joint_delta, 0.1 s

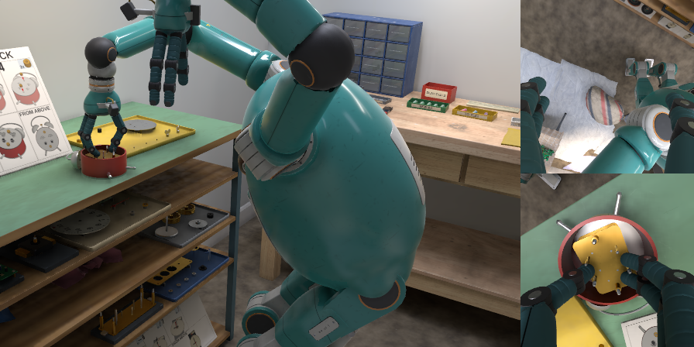R joints 138 50 -93 94 110 -82 27, 520 -48 61, 1 0 -100, 73 68 0, 28, tips 0 -23 146, 12 22 147, -12 23 147. L joints 78 145 -8 107 -31 115 -63, 248 362 328, 0 0 -100, 0 -100 0, 126, tips 0 75 145, 12 -74 147, -12 -74 147. Torso joints 328. Base. Camera 14 1334 559, 8 -93 -36, -99 -11 6

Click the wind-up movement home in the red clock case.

R491498498503491508502499t500500500i500499500m500499500 L498500501499499499500500 B500500500
